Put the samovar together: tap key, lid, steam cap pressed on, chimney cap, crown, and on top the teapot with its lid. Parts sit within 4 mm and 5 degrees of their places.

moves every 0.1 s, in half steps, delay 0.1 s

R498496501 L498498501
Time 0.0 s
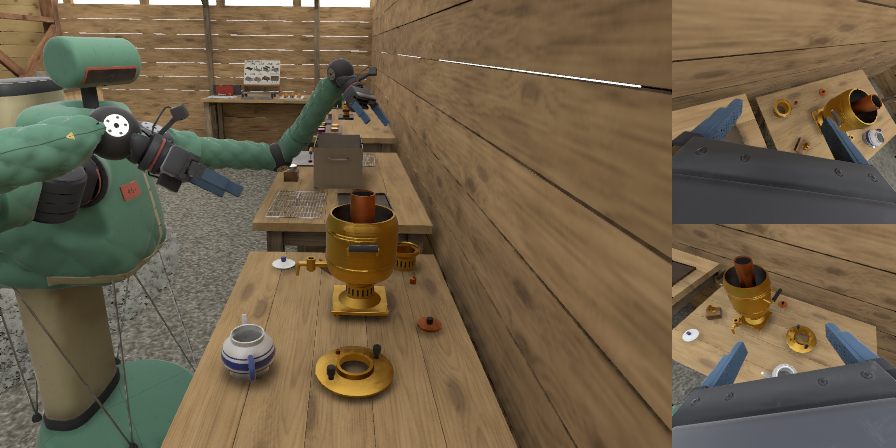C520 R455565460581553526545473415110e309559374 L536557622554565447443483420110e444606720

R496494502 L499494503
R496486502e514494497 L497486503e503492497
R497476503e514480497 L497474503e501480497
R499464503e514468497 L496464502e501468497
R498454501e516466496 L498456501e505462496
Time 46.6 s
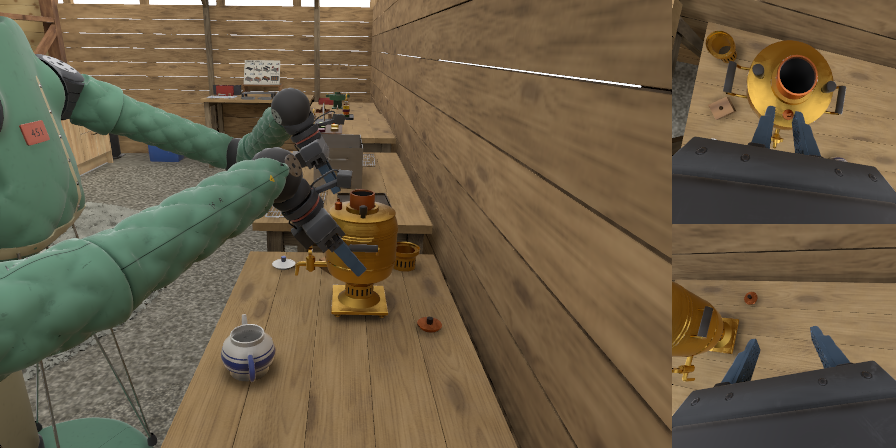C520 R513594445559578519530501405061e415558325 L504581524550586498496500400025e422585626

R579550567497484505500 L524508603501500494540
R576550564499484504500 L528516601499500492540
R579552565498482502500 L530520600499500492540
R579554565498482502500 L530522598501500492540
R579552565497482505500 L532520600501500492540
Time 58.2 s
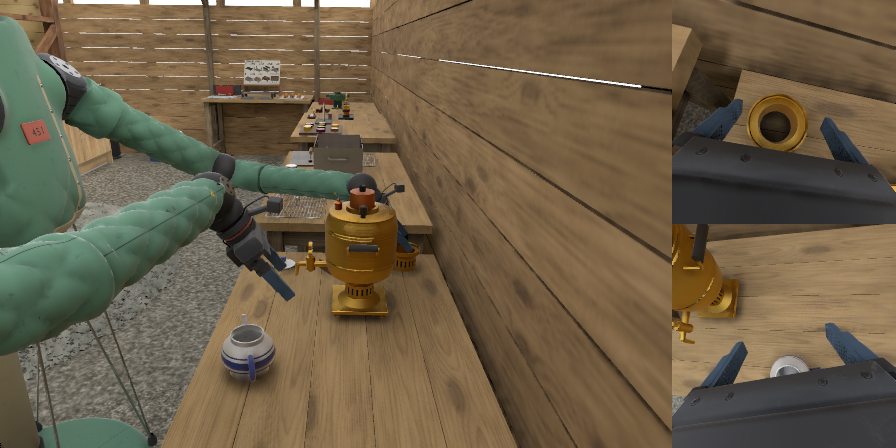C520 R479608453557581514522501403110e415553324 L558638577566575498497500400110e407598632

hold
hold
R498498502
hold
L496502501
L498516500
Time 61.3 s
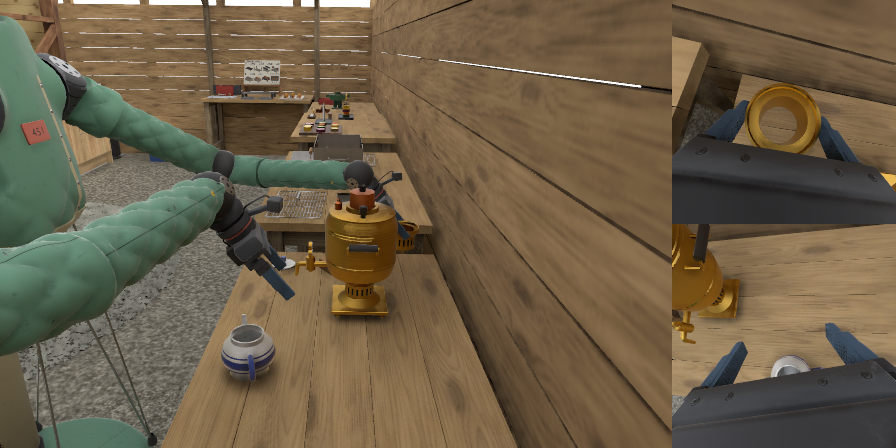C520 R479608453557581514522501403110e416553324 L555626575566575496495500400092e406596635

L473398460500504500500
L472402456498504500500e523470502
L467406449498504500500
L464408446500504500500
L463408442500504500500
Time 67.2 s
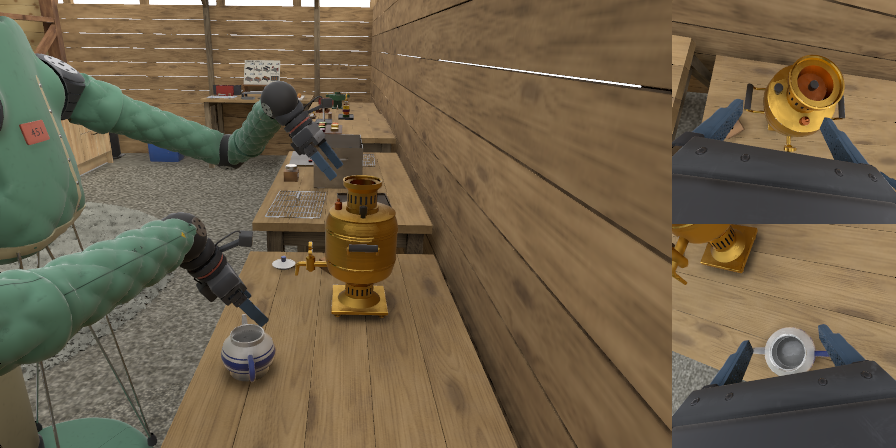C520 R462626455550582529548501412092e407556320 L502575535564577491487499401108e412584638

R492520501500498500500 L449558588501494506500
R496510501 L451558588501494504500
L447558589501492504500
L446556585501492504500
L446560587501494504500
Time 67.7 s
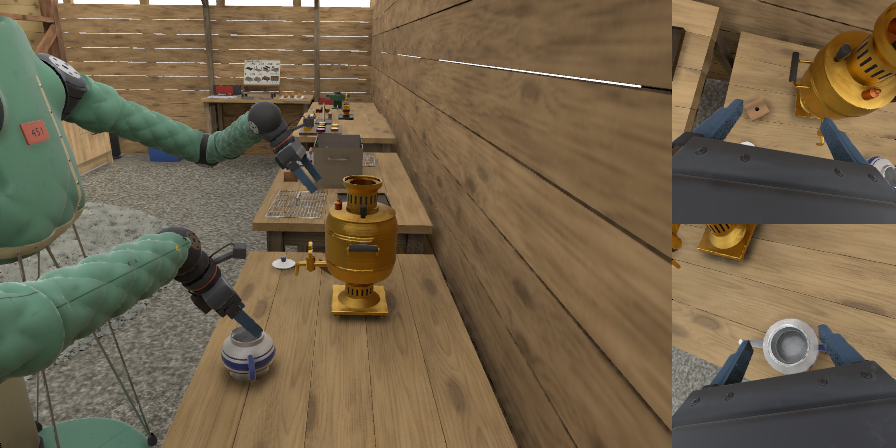C520 R460631455550582529550501413092e406559319 L489590558561579496494500400108e389586656

L450560586501494504500e406480555
L452558584501494504500
L456550573501494504500
L465538555
L478524534500498502500
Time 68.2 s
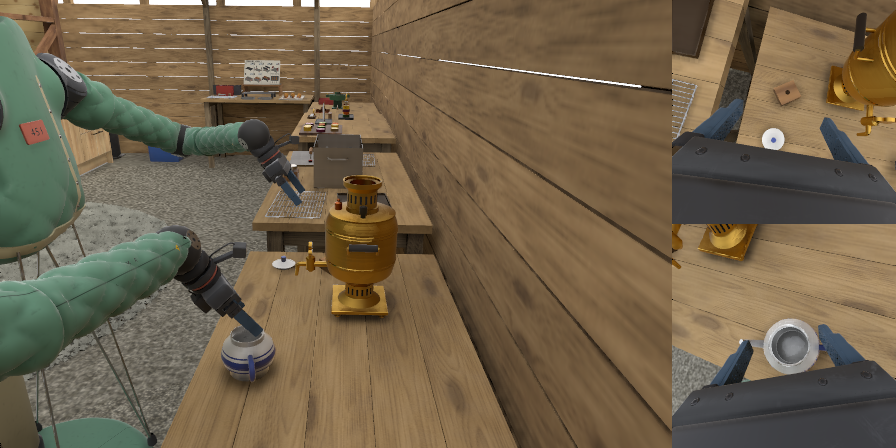C520 R460630455550582529550501413092e406559319 L477605579558581499499500400108e363581670

L487512517
L495502505
hold
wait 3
R498498498 L498498498
L499498496
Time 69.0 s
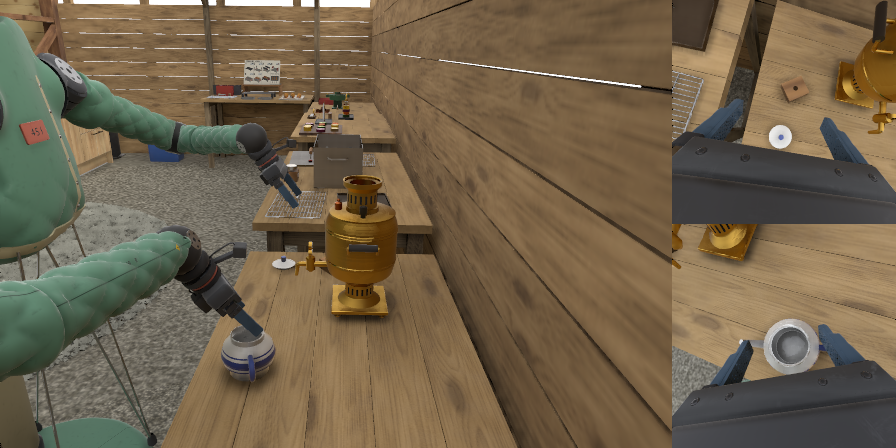C520 R460630455550582529550501413092e406559319 L475608582558582500500500400108e358579673

R500498498
hold
hold
hold
R498516498498498500500
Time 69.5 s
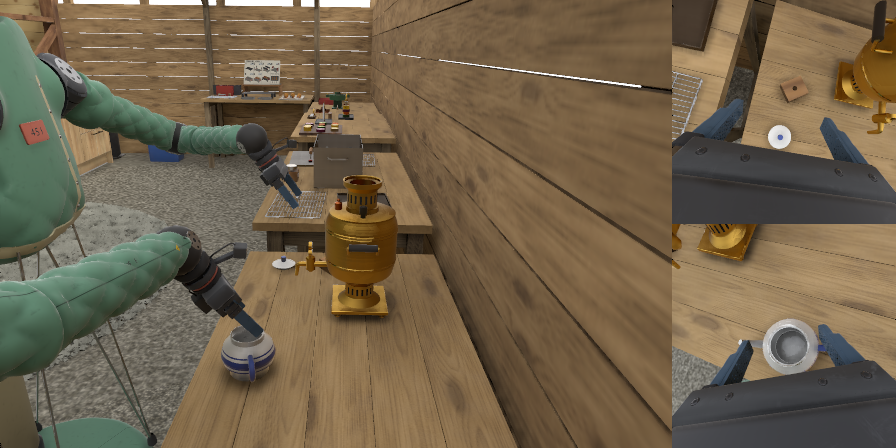C520 R460631455550582529550501413092e406558319 L475608581558582500500500400108e358579673

R500534498
R500538498
R500528500
R496514501
hold
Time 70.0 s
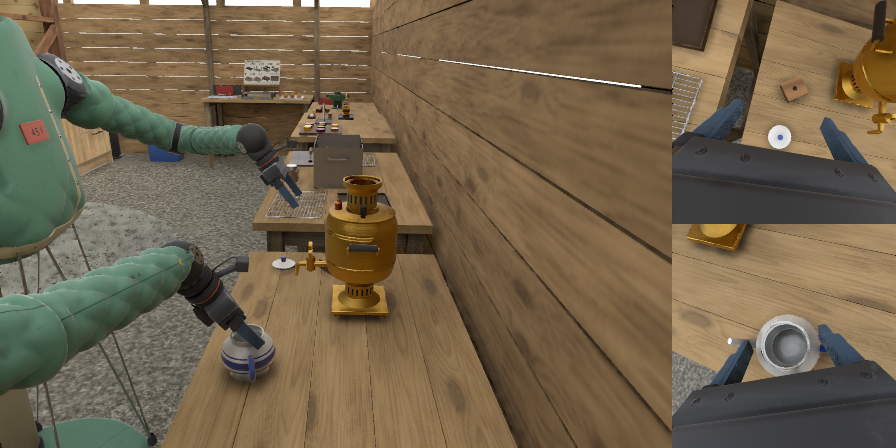C520 R461638455549582529551500414092e406561320 L475608581558582500500500400108e358579673

hold
R500496500498500500460
R500498500498500500460
R498498500500500500460
R498498498500500500460
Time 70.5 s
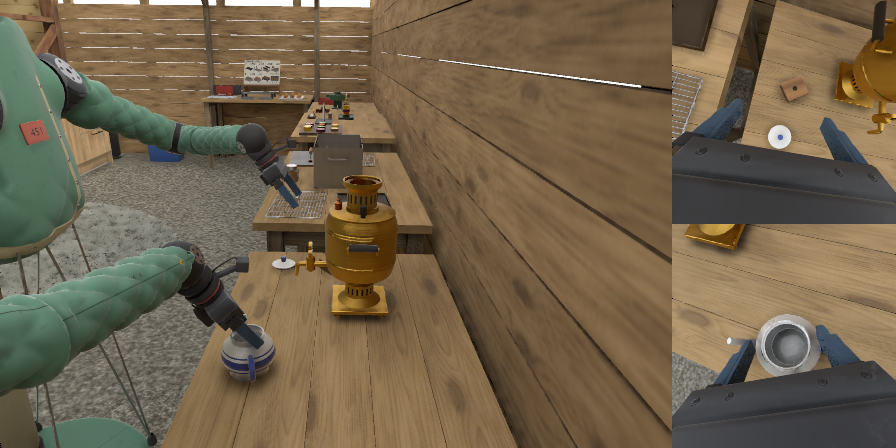C520 R461638455549582529551500414067e406562320 L475608581558582500500500400108e358579673

R498496498500500500460
R498496498500500500490
R498496500500500500490
R498496500500500500490
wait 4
R500476502
R505452505
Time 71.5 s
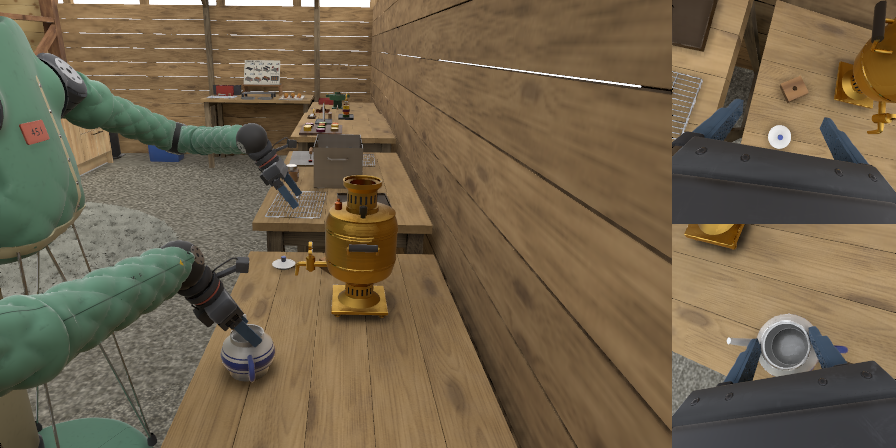C520 R460638455549582528551500414067e406562320 L475608581558582500500500400108e358579673

R515426518500504498500
R526410532500506498500
R536402542500506500500
R543400545502506500500
R543404547502506500500e565478543
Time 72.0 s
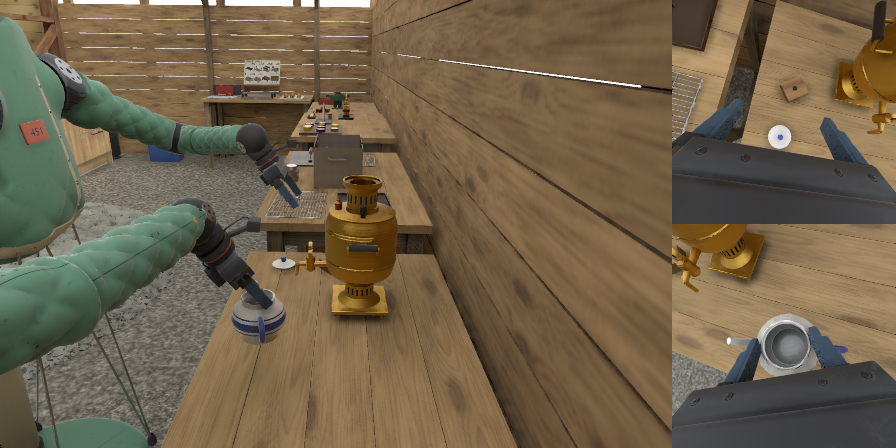C520 R467618461550583526547500412067e413557324 L475608581558582500500500400108e358579673

R543400549500506498500e569476547
R541402549500506498500e570472552
R541404548500506500500
R541404549500506500500
R543402549502508498500
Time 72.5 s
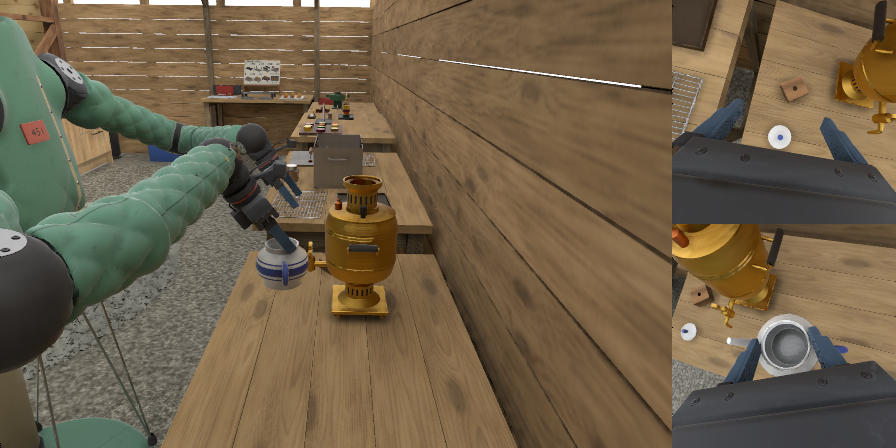C520 R480591475551583523542500409067e433549338 L475608582558582500500500400108e358579673

R541408549502508498500
R544406551500506500500
R544408551500506500500
R546408553502508498500
R546412555502508498500
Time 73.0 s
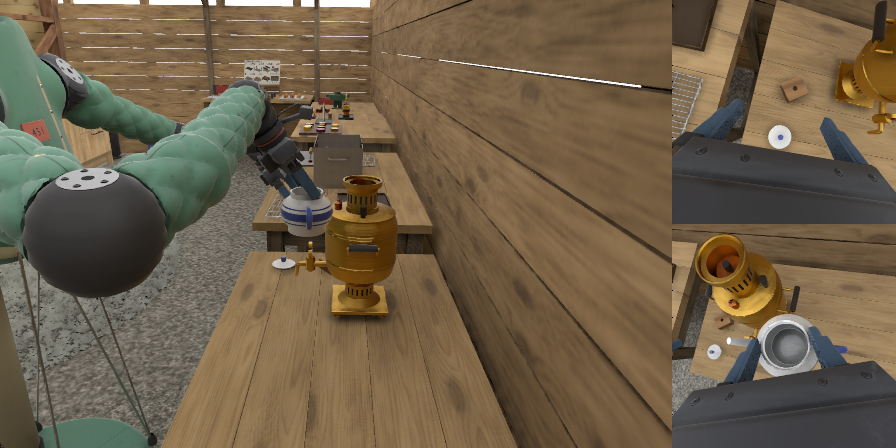C520 R491570487553583520536500407067e446541351 L475608582558582500500500400108e358579673

R549414556500506498500
R551420558500506500500 L498496498
R556428563500508500500
R561444568500508498500e544470588 Le507508495
R566460574502506498500e543474592
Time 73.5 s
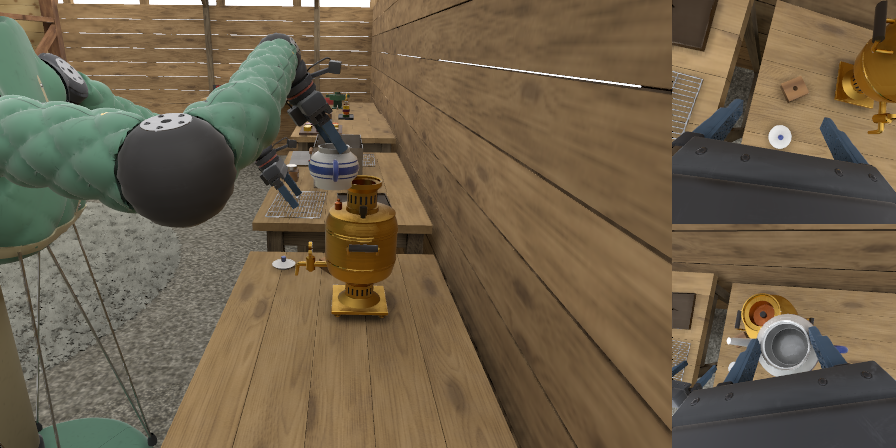C520 R505551503554583517530499405067e459531370 L475608582558582500500500400108e358579673

R566480574502506498500e537490591 Le508504497
R558502565502506500500e531504582
R540512544e520510557 Le507504495
R518520519500502498500
R505512503
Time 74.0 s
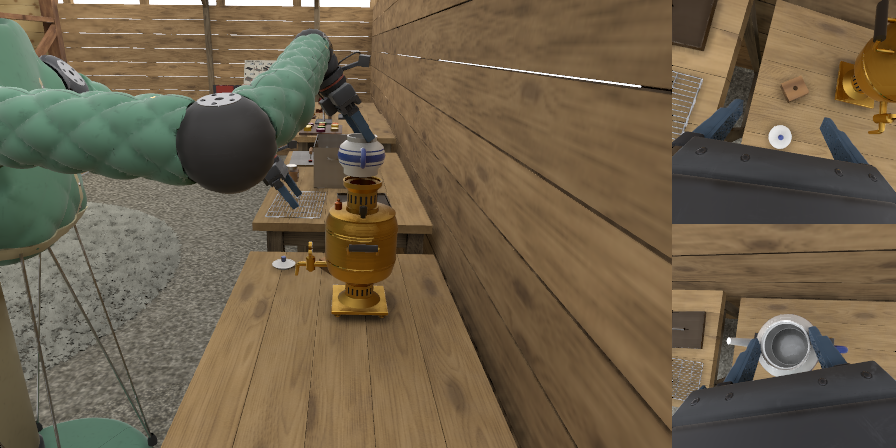C520 R520550520555582514526500403067e467528389 L475608582558582500500500400108e358580673

R500508500
hold
hold
hold
hold
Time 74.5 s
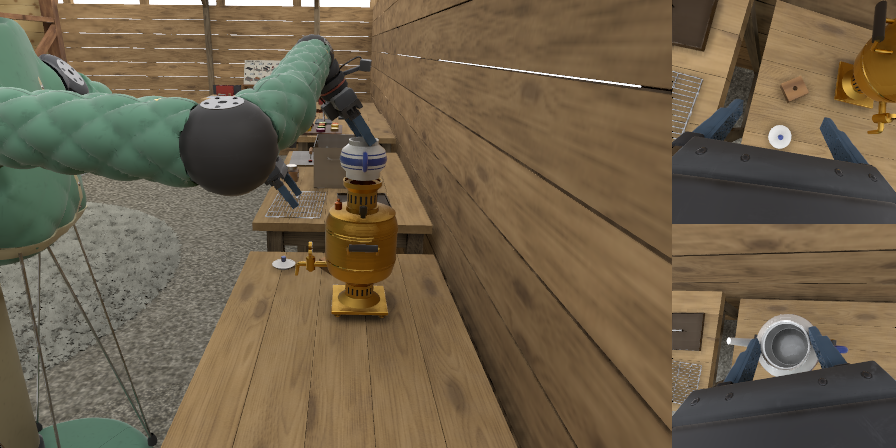C520 R520552520556582514525499403067e467529391 L475608582558582500500500400108e358580673

R497496496
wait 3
R497496496
R497496494
hold
hold
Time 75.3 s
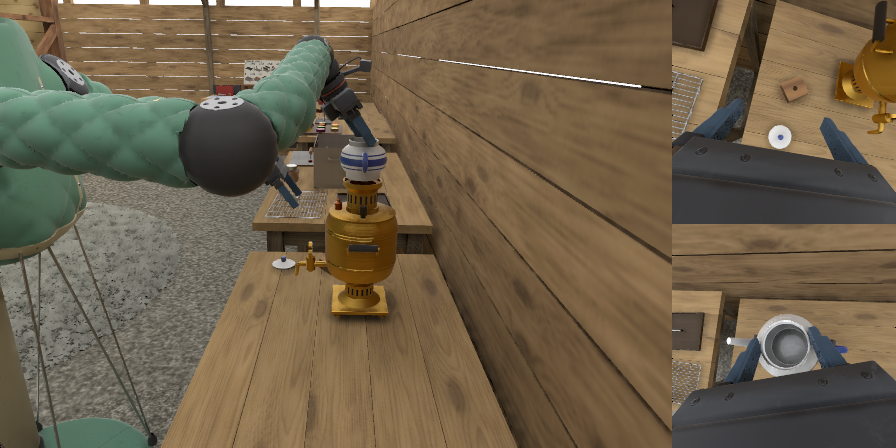C520 R520552520556582514525499403067e467529390 L475608582558582500500500400108e358580673

hold
R500504498500502500500
R500512500
R498516500
R498512498
R497506496
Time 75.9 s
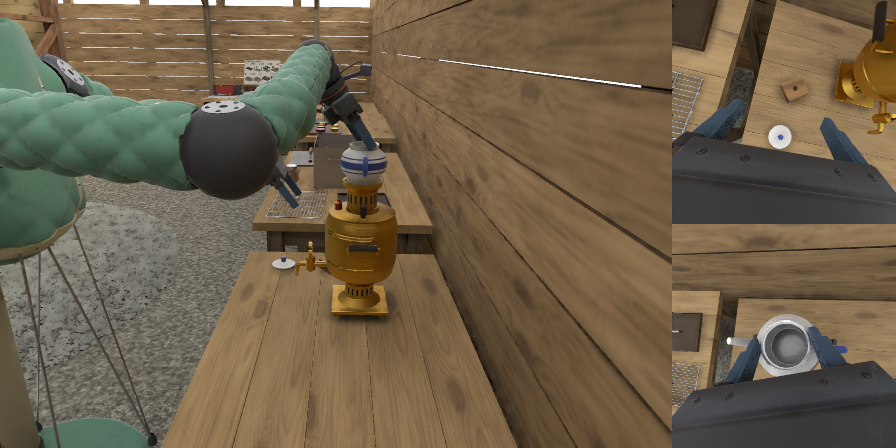C520 R521555520556582513525499403067e467531390 L475608582558582500500500400108e358580673

hold
hold
R498498498500500500500
R498498498500500500517
hold
hold
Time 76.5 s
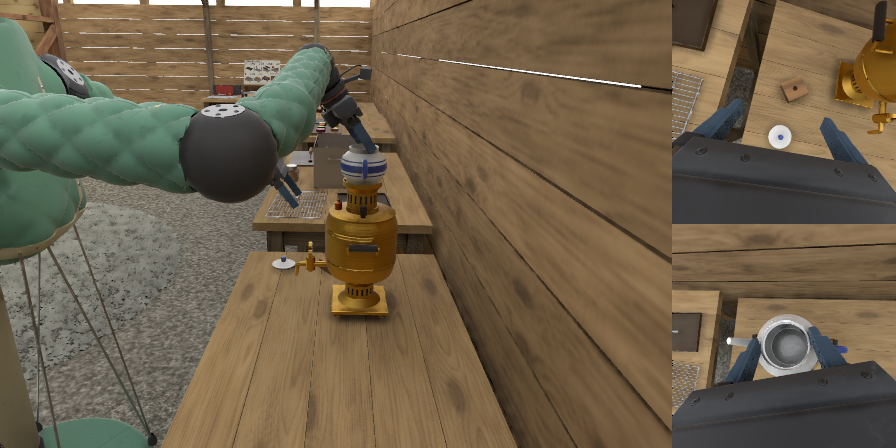C520 R521556520555582514525499403073e467531390 L475608582558582500500500400108e358580673

hold
hold
hold
R493478493 L491516494500502500460
R487460486 L484538491500504500460e491508496
R478456457 L477562486502508500460
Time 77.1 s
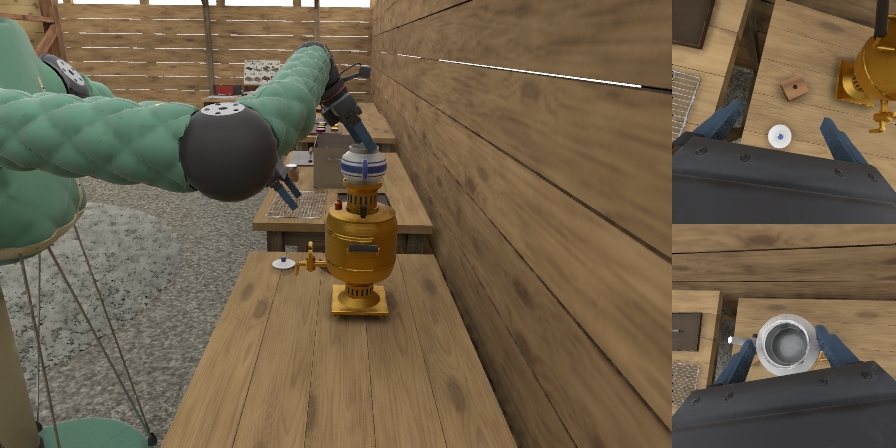C520 R520552519556582514525499403084e467529389 L474612581558582499498500400087e357580673

R472470426502500498500 L472578481500510500460
R473494403 L469592477500510500477
R477512396502500498526 L472594479500510498500
R480526398502502498500 L477592484500510500500
R480532400 L482584489500506500500e488526490
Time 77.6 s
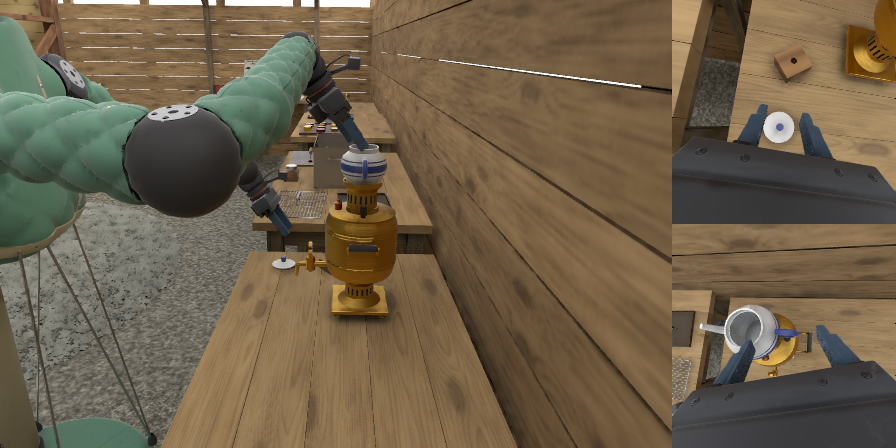C520 R514551499557581515524500403097e460530372 L468633577558581494490500400046e351585672

R482538402500500498500 L491558496
R485540403499500496500 L493536497500502500500
R484542401 L498518498
R485544403502502498500 L500508500
R485546403502502498500
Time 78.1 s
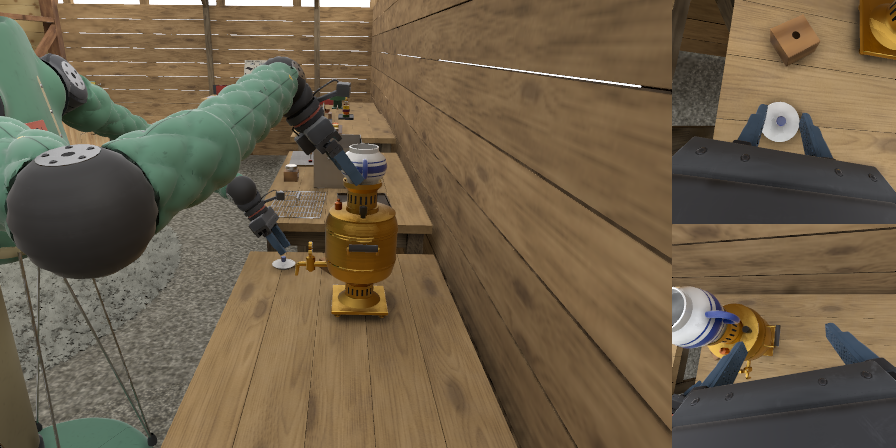C520 R510562474559579514524500403110e445536349 L466645576557582493487500401046e347589671

R485546403502500498500 L498498498
R485544403501500496500
R485544403
R484542411
R488536421500500498500e434498449
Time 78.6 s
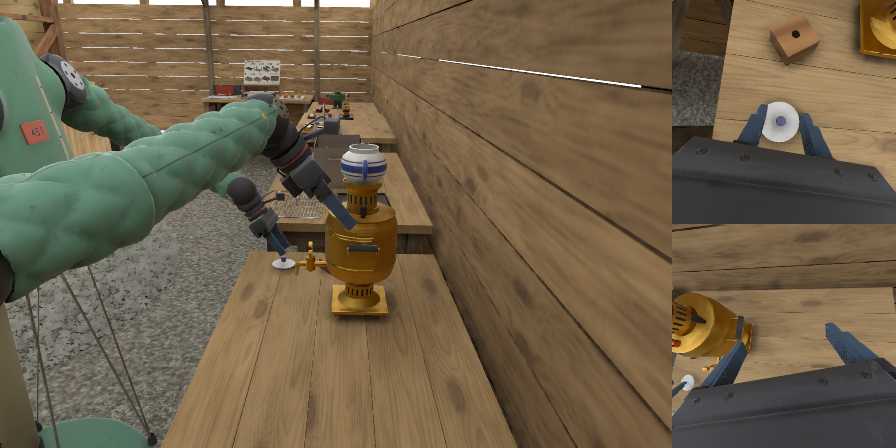C520 R506574449562577515523500403110e424540328 L466646576557582493488500401046e347590671

R489528441
R491516463
R495506483
hold
hold
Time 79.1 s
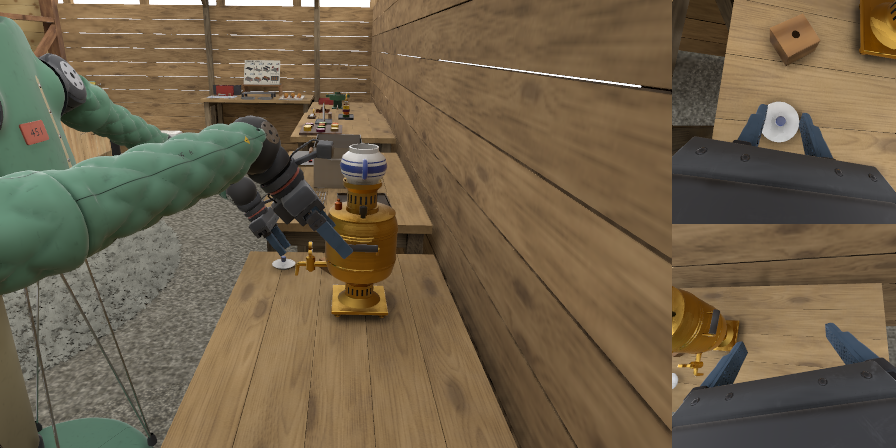C520 R504580438562577515523500403110e411539318 L466646576557582493488500401046e348590671

hold
hold
hold
R499498504
hold
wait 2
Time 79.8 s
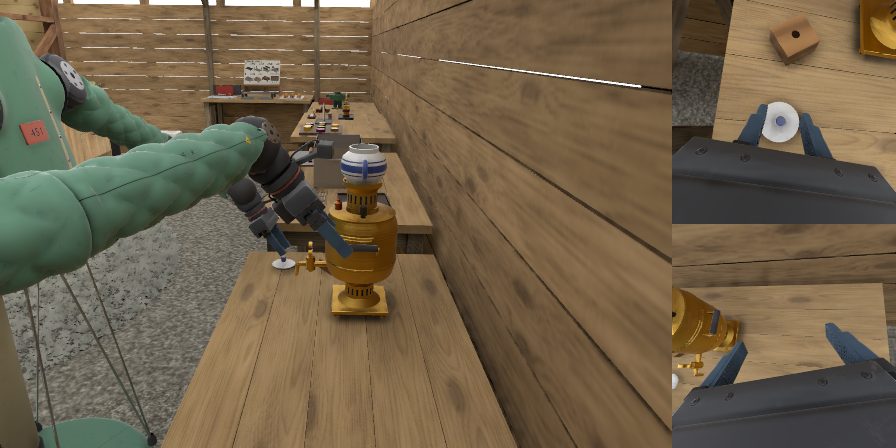C520 R504580438562577515523500403110e411540319 L466646576557582493488500401046e348590671

R496496501 L498514500
L498530502500498500500
L498534500
L498524500
L498512500
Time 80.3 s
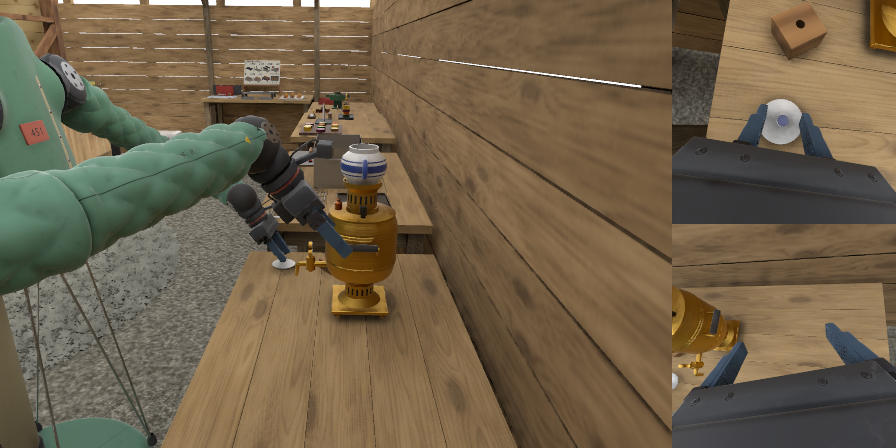C520 R504580439562577515523500403110e411540319 L466651576557582493489500401046e347592669

hold
hold
L498496498500500500460
L498498500500500500460
L500498500500500500461
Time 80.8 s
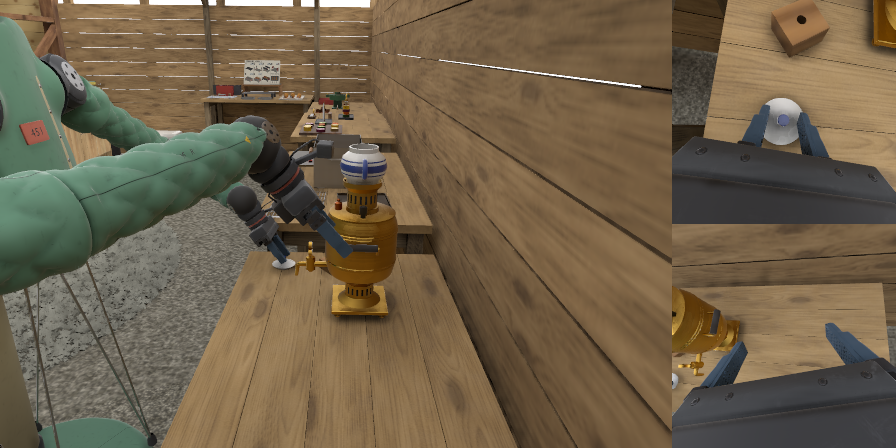C520 R504580439562577515523500403110e411540319 L466652576557582493488500401029e347593669

hold
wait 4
L498498502
hold
hold
hold
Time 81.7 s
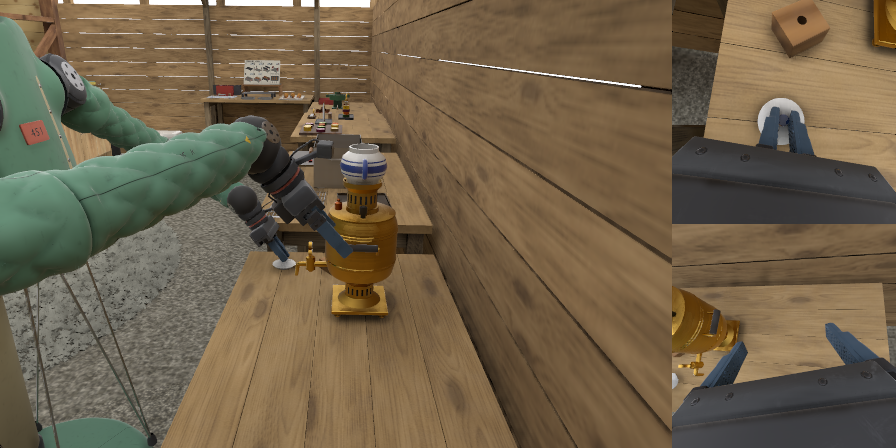C520 R504580439562577515523500403110e411540319 L466653576557582493488500401014e347593669

L500478498
L503452495
L512426488e531484503
R498496498502500498500 L518408478
L527398471500502500500
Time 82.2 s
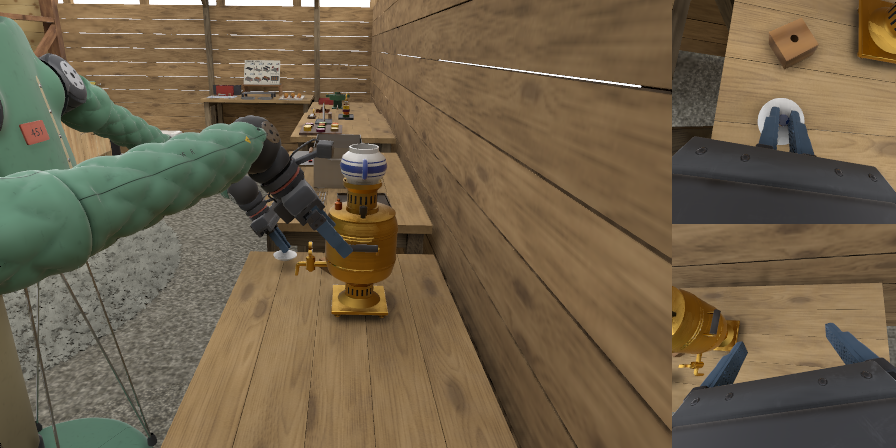C520 R504580438562577515523500403110e411540319 L468640574557582493488500401014e351590670

L530396466
L532398466
L532398464e571496479
L532398464500502500500
L532398464
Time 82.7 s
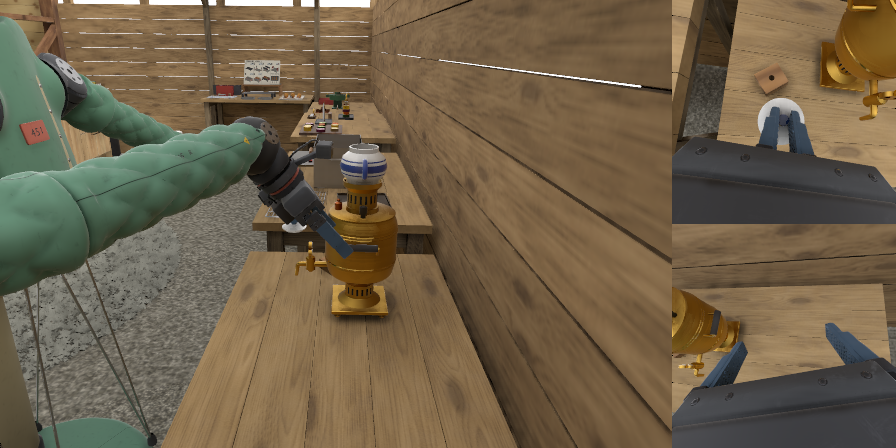C520 R504580438563576515523500403110e411539318 L477614565557582493487500401014e367588665

L534398463
L534400463
L534400463500502498500
L534398463e585478464
L534402463e585474462
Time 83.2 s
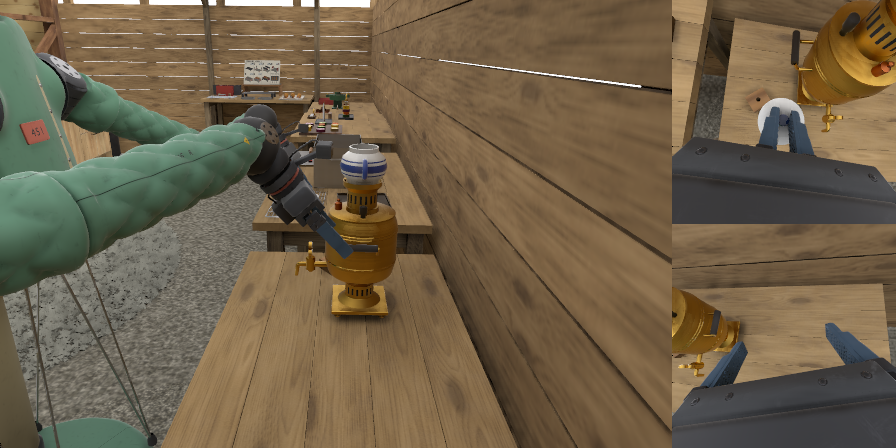C520 R504580438563576515523500403110e411540318 L486588555557582492486500401014e388585657

L536400461e588470458
L536402461498502500500e583470455
L536402463
L538404461
L539406458
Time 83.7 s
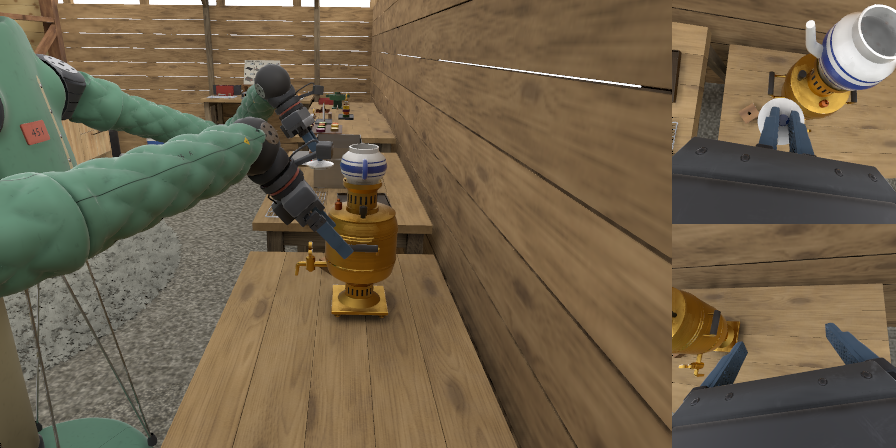C520 R504580438563576515523500403110e411540318 L495565545557582491485500401014e405577648

L544408453
L548414449500502498500
L557430443
L564446436
L564472436500502500500
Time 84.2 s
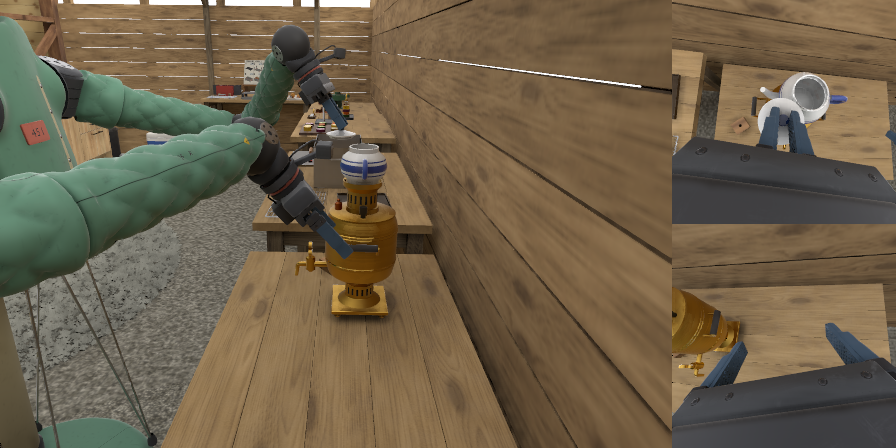C520 R504580438563576515523500403110e411539318 L511544529557582490484500401014e429564629

L558494441
L540510460
L519518480500500498500
L505514495
L500508500
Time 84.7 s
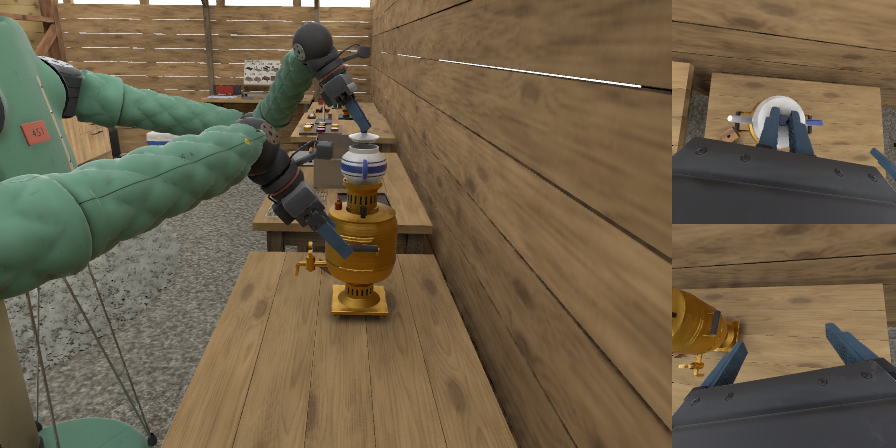C520 R504580438563576515523500403110e411539319 L520546520557582490483500401014e435564620

hold
hold
hold
R498498502
hold
hold
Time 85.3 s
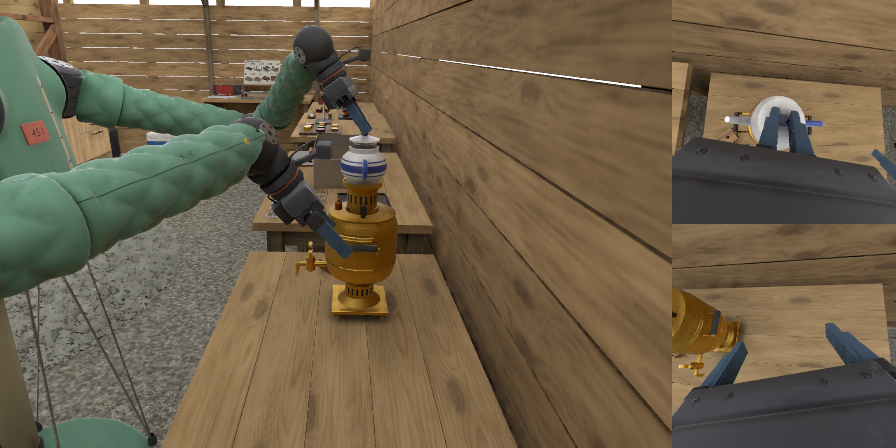C520 R504580438563576515523500403110e411539318 L521547519557582490483500401014e435564620

hold
hold
L496496503
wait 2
L494502503
L494510501
L496514501
L498512500
